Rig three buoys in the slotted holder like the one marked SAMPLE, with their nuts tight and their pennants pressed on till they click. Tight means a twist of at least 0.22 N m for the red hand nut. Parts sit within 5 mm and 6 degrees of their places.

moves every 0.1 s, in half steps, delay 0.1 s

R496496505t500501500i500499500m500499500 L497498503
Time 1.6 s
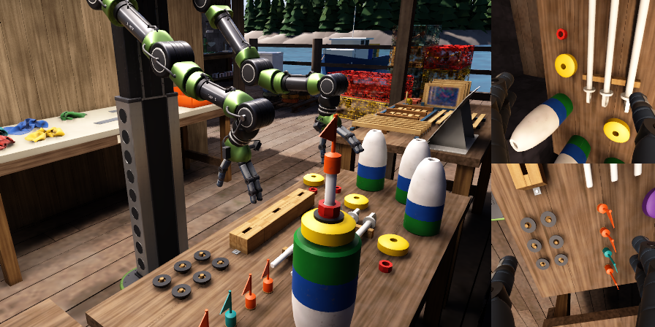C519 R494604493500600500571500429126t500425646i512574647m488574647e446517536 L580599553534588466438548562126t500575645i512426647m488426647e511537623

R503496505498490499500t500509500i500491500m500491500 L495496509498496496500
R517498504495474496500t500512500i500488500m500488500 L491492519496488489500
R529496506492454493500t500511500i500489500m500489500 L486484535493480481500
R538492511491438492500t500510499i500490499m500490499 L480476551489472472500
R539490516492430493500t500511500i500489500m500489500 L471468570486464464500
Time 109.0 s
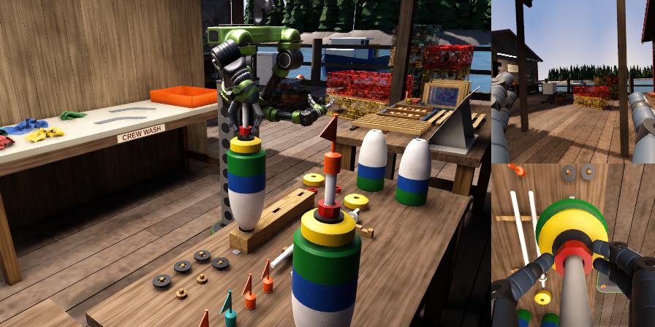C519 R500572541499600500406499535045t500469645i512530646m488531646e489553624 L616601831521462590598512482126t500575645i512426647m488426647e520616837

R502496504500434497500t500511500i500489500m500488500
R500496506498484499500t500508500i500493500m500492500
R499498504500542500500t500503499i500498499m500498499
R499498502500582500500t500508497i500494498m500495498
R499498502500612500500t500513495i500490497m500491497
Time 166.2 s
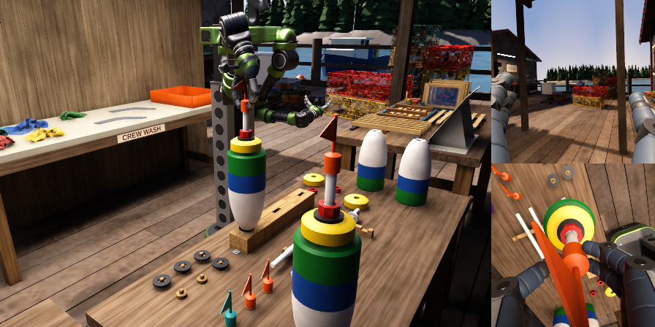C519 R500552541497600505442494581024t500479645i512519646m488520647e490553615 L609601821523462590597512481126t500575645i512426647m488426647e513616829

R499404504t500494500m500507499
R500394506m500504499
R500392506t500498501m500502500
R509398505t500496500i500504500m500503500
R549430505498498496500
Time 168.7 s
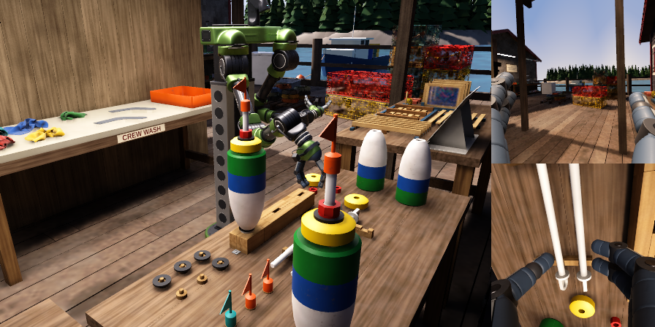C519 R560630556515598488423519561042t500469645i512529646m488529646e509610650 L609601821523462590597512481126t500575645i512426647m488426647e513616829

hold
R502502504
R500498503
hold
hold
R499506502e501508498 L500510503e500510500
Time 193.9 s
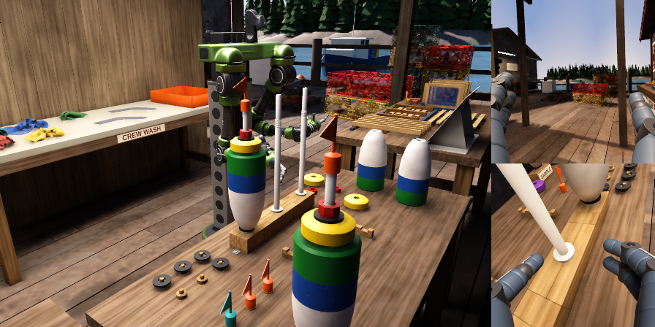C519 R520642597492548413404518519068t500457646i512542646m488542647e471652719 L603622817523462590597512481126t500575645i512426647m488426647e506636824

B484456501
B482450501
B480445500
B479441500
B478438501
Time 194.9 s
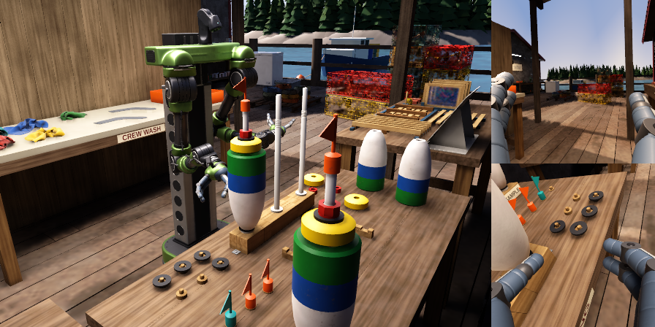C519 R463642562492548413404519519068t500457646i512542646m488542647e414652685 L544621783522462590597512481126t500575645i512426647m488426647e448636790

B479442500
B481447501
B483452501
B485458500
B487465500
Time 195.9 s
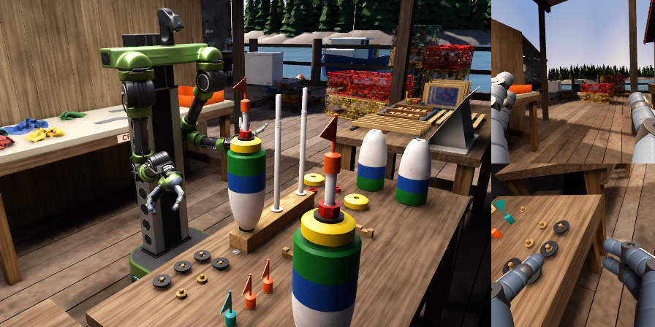C519 R429642542493548413404519518068t500457646i512542646m488542647e380652664 L510621762522462590598512481126t500575645i512426647m488426647e414636769

hold
hold
hold
R521516479503502508500
R545532457507502517500
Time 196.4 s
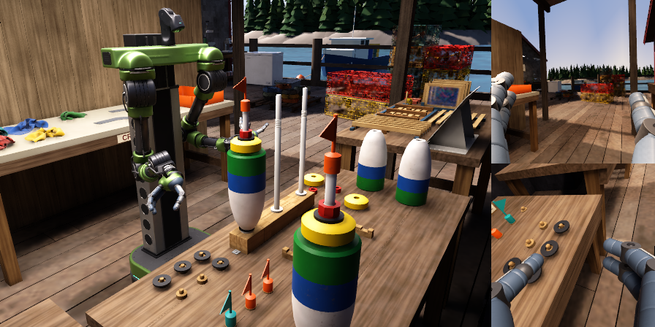C519 R430643541492549413403517519068t500457646i512542646m488542647e381652663 L510621762522462590598512481126t500575645i512426647m488426647e414636769

R570552434510504525500
R582562420512508529500
R588564417512510532500
R586560421512508532500
R572550435512506526500
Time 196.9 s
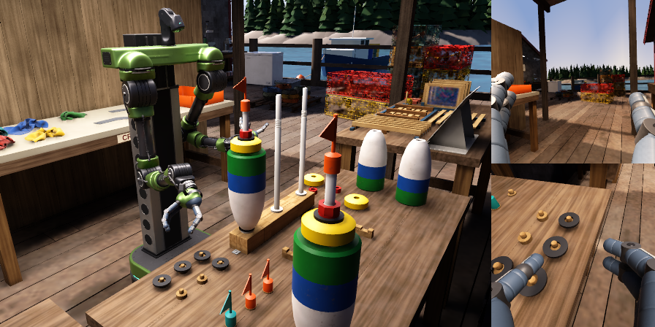C519 R447656524475552418403493525068t500457646i512542646m488542647e395653639 L511621762522462590597512481126t500575645i512426647m488426647e414636769

R556538451510506519500
R532520472504504511500
hold
hold
hold
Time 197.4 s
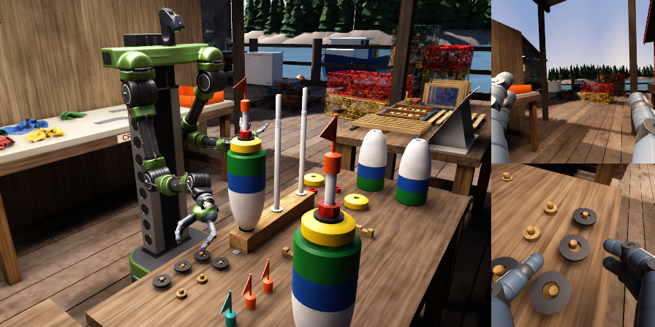C519 R455661517468552421405483528068t500457646i512542646m488542647e403651631 L511622762522462590597512481126t500575645i512426647m488426647e414636769

hold
R490516484
R482534466
R475548452
R475550449
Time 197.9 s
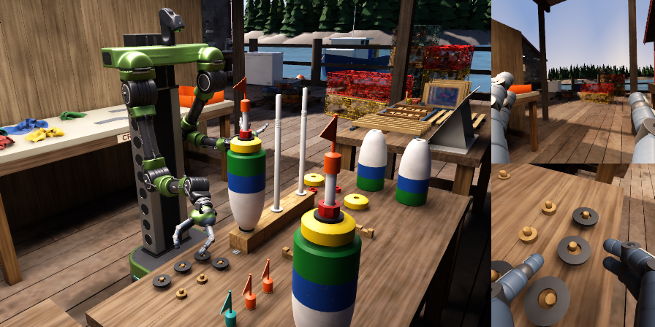C519 R453666512468553421405484527068t500457646i512542646m488542647e403650629 L511622762522462590598512481126t500575645i512426647m488426647e414636769

R478544455
R483534464500498500500t500504500i500496500m500496500
R491518479t500512500i500488500m500488500
R495508493501500498500t500512500i500488500
Rt500512500i500488500m500488500
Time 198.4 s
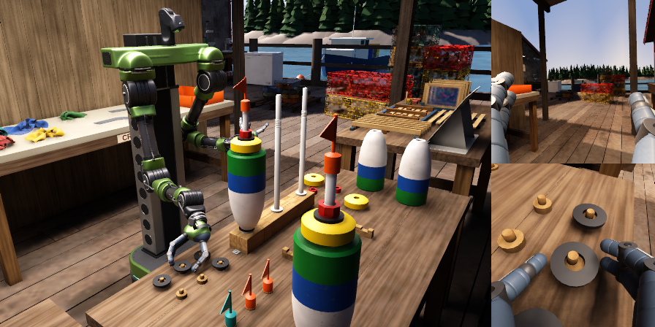C519 R449674505468553421405483527051t500466646i512534647m488534647e403649626 L511621762522462590598512481126t500575645i512426647m488426647e414636769

Rt500502500i500499500m500499500
Rt500504499i500499499m500496499
Rt500507498i500497499m500493498
Rt500509498i500495499m500491498
R499492502t500510498i500494499m500490498
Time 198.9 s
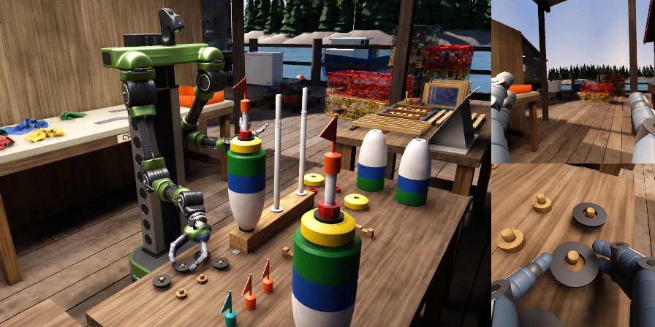C519 R449674505468553421405484527044t500469645i512528646m488533647e403649626 L511621762522462590598512481126t500575645i512426647m488426647e414636769

R499468502i500495499m500489498
R500438503
R502414513
R506400526500498497500m500488498
R512386542498498496500
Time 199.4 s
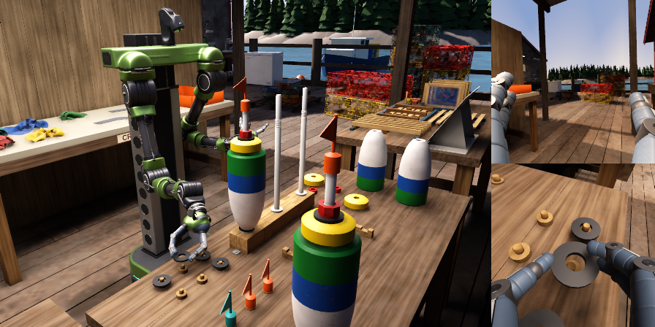C519 R450660507469553421405484527041t500470645i512523645m488533647e404649625 L511621762522462590598512481126t500575645i512426647m488426647e414636769

R514374554497498495500
R516364561497498495500
R515362566497498495500
R515360566497496495500
R516360567497496495500
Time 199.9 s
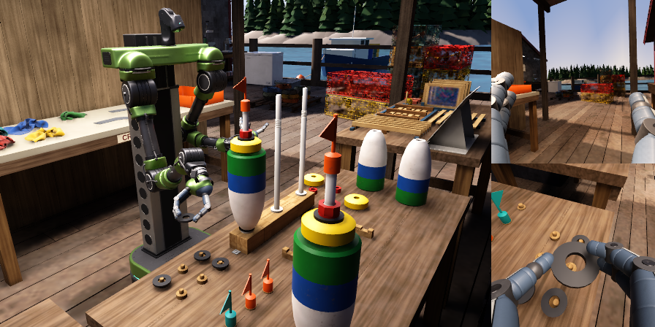C519 R454631520474553419404489524041t500470645i512523645m488533647e407649625 L511622762522462590598512481126t500575645i512426647m488426647e414636769

R516360567495496493500
R518360568497496492500
R521362568497494492500
R528364569495494493500
R537366567495494493500
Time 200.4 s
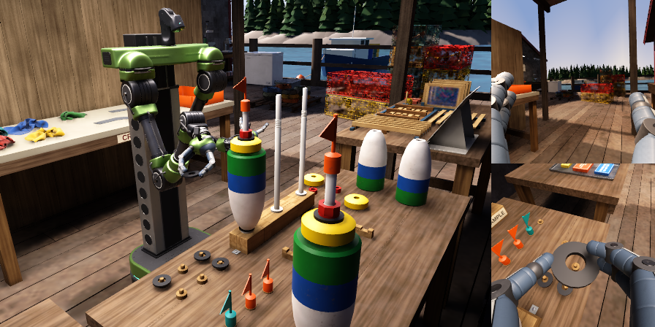C519 R459599535480551416402495520041t500470645i512523645m488533647e419643618 L511622762522462590598512481126t500575645i512426647m488426647e414636769

R550370567497494495500
R564378566497494495500
R578386562497492497500
R591394560498492499500
R601398558499492502500
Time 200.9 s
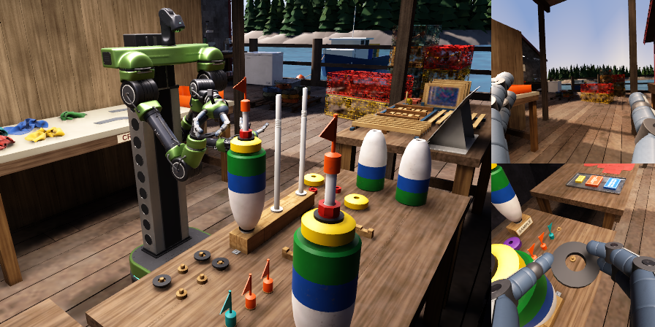C519 R474572550487550414401499515041t500470645i512523645m488533647e444627613 L511622762522462590597512481126t500575645i512426647m488426647e414636769

R608406556499492502500
R612410557499492502500
R615416557500490503500
R616418558500490506500
R616426561502488507500
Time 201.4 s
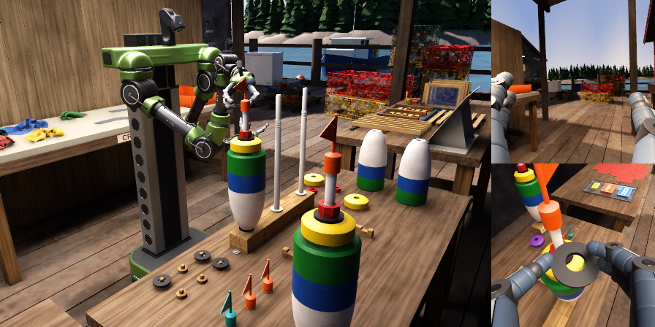C519 R500552562491550414400496508041t500470645i512523645m488533647e465606621 L511622762522462590597512481126t500575645i512426647m488426647e414635769

R618434565503488508500
R613456568505488510500
R604478569505490512500
R584500562505490512500
R563510549505492512500
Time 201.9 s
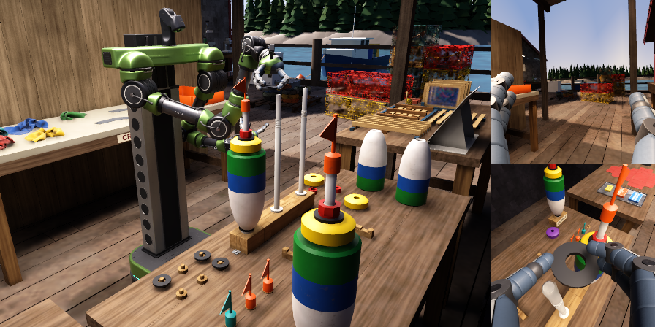C519 R526544578493552415401487500041t500470645i512523645m488533647e476590632 L511622763522462590597512481126t500575645i512426647m488426647e414635769

R533512529
R512506513
hold
hold
hold
hold
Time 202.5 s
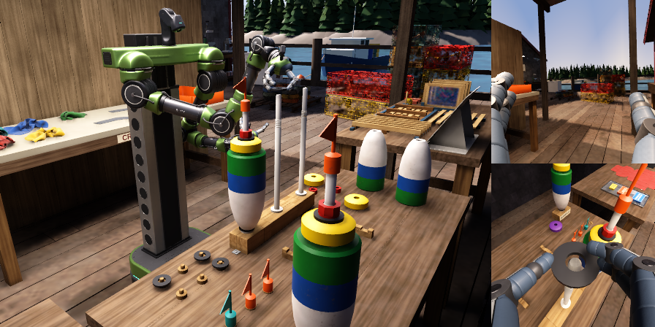C519 R531546581493553416401484498041t500470645i512523645m488533647e477589635 L511622763522462590597512481126t500575645i512426647m488426647e414635769

hold
R496498499
R494498498
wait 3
R497506492500500503500
R496516486
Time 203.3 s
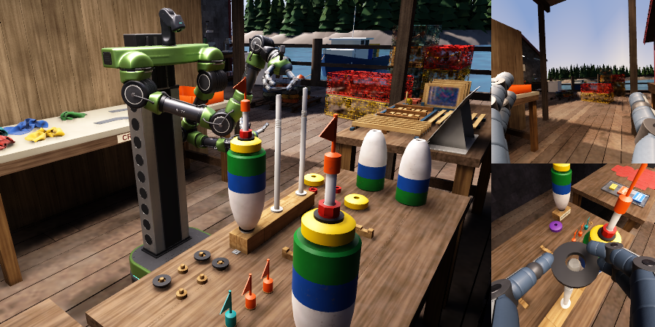C519 R530546581493553416401483498041t500470645i512523645m488533647e476589634 L511622763522462590597512481126t500575645i512426647m488426647e414635769

R496520486
R495518493
R497516500
R499518502
R497530500
